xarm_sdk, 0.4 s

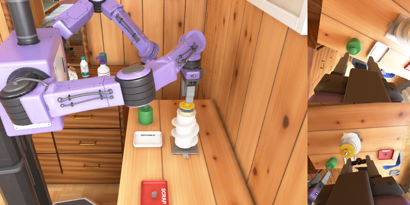R 578 -47 286, -1 -1 -100, -5 -100 1, 43. L 471 197 182, 0 0 -100, 8 -100 0, 58. Camera 284 -879 795, 16 84 -52, 98 -19 0
right.set_servo_cartesian([578.4, -47.4, 286.2, 179.7, 0.5, -3.0])
right.set_gripper_position(388)
left.set_servo_cartesian([471.4, 196.9, 182.4, 179.7, -0.1, 4.8])
left.set_gripper_position(528)

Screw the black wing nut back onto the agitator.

right.set_servo_cartesian([594.7, -2.5, 271.3, 179.9, -0.1, 5.3])
right.set_gripper_position(297)
left.set_servo_cartesian([455.7, 219.7, 131.8, 179.7, 0.0, 4.8])
